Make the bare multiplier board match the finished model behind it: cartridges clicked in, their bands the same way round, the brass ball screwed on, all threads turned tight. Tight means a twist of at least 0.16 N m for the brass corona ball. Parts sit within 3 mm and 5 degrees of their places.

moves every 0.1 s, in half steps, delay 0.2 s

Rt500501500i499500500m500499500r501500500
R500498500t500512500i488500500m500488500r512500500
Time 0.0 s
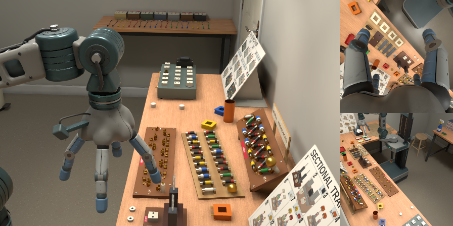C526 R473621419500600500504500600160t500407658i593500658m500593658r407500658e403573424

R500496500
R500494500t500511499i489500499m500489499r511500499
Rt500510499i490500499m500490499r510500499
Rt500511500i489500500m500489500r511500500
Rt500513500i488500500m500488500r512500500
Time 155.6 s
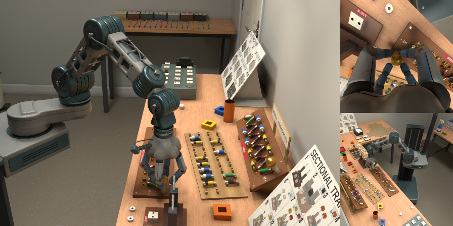C526 R500686510500600500513500599038t500472657i529500657m500528657r472500657e454581548

R499500502498434499500t500504500i496500500m500496500
R500498500500528500500t500504500i496500500m500496500r504500500
R500500500500596500500t500504500i496500500m500495500
R500500500500618500500t500499500i501500500m500501500r504500500
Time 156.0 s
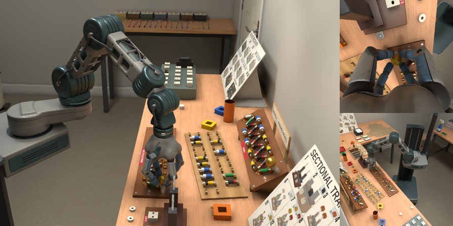C526 R499686509500600500455500589031t500476657i525500657m500525657r475500657e454580548

R500500500500622500500t500503499i495500498m500495498r504500499
R500500500500622500500t500509496i486500494m500486494r512500495
R500500500500620500500t500514493i478500489m500478489r519500490
R500500500500620500500t500514492i477500488m500477488r521500488
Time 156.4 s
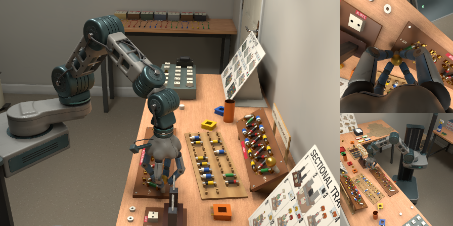C526 R500686509500600500538500592029t500477657i524500657m500524658r477500657e454581549

R500500500500620500500t500514493r520500489
R500498500500620500500t500513494i479500489m500479489
R500498500500620500500
R500498500500620500500
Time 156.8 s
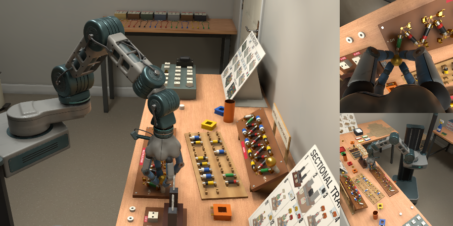C526 R499687509500600500596500529026t500478656i523500657m500523657r478500657e454582549

R500498500500620500500
R500498500500620500500e498510506
R501498498500620500500
R501498498500620500500
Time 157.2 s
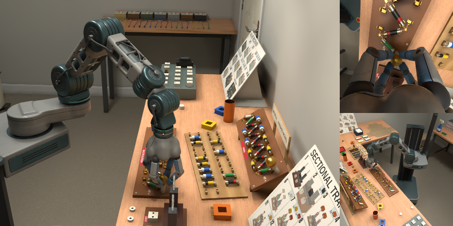C526 R499687509500600500583500444026t500478656i523500657m500523657r478500657e454583550

R501498498500622500500
R501498498498622499500
R501498498498620499500
R501498498500620500500
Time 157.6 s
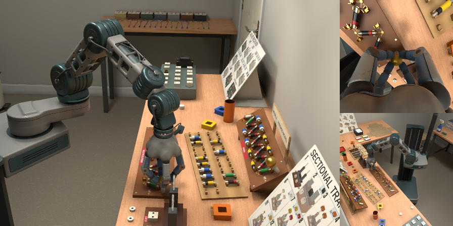C526 R499687510500600500507500400026t500478656i523500657m500522657r478500657e453584550

R501498498500620500500
R501498498500620500500
R501498498500620500500
R501498498500620500500
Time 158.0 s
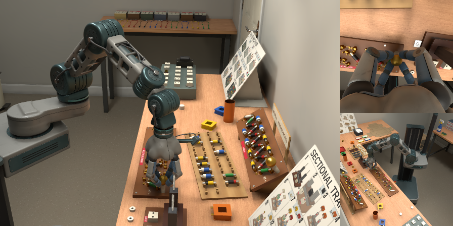C526 R499687510500600500427500431026t500478656i523500657m500523657r478500657e453584551

R501498498498620499500
R500498500498622499500
R498498499500594500500
R500498497500546500500
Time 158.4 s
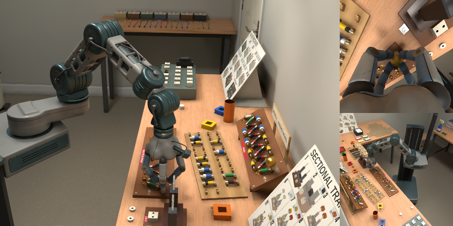C526 R500687510500600500401500513026t500478656i523500657m500523657r478500657e453585551

hold
hold
R500498500500500500500t500510496i484499492m501484492r515499492
Rt500503499i494500498m500494498r505500498
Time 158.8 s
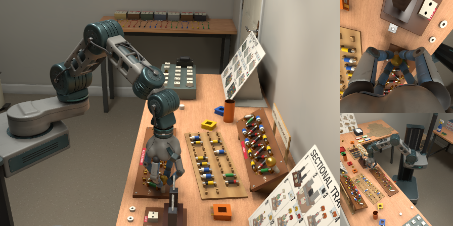C526 R500687510500600500410500544026t500478656i523500657m500523657r478500657e453585551

Rt500499500i501500500m500501500r499500500
Rt500497500i503500500m500503500r497500500
Rt500496500i504500500m500504500r497500500
hold
Rt500499500
R500500500t500499500r498500500
R500500500500492500500t500498500i501500500m500501500r498500500
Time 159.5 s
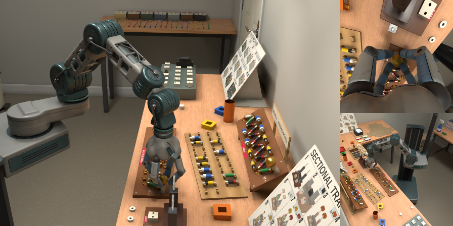C526 R500687509500600500410500544035t500473657i527500657m500527657r474500657e453585551

R500500500500450500500i501500500m500501500r498500500e498504503
R499500502500406500500i501500500
R499500502500384500500m500501500r499500500
R500500500500380500500
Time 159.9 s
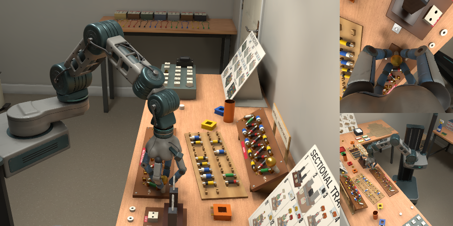C526 R500687509500600500402500520038t500472657i528500657m500528658r472500657e453585551

R501500498500380500500
R500500500500380500500
R498500499500380500500
R500500500500380500500
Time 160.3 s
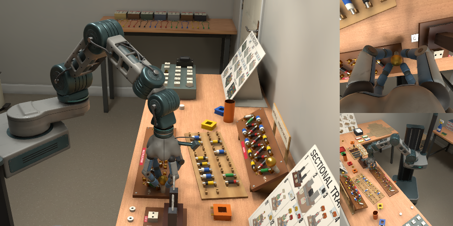C526 R500687510500600500416500446039t500471657i529500657m500529658r472500657e453585551

R500500500500380500500
R500500500500380500500e499500502
R500500500500380500500
R499500502500380500500
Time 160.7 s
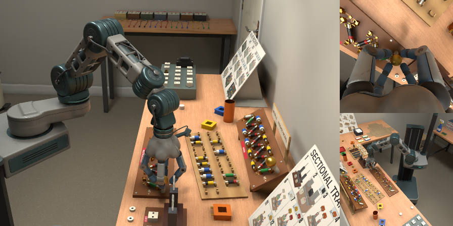C526 R500687509500600500489500401039t500471657i529500657m500529658r472500657e453584550

R498500499500380500500
R500500500500380500500
R502498501500380500500
R500500500499380502500
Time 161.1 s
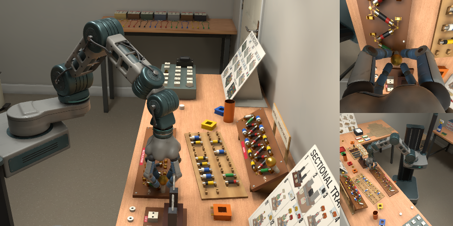C526 R499687509501600500578500437039t500471657i529500657m500529658r472500657e453583550

R500500500499380502500
R500500500500380500500
R500500500500380500500
R500500500500380500500e500504503
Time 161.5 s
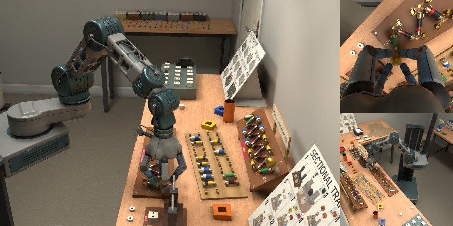C526 R500687509500600500598500521039t500471657i529500657m500529658r472500657e454582549

R500498500500380500500
R499500502500380500500
R498500499500380500500
R500500500500380500500t500504500i495500500m500495500r504500500
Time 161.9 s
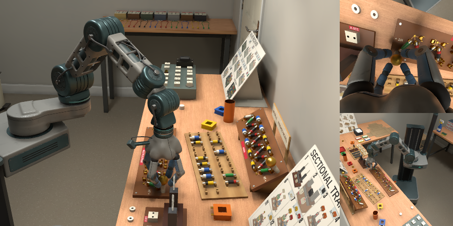C526 R500686510500600500545500589039t500471657i529500657m500529658r472500657e454582549

R502498501498380499500
R500500500500396500500m500495500
R500500500500478500500t500504500i495500500m500495500r504500500
R500500500500568500500t500504501i501500500r504500501
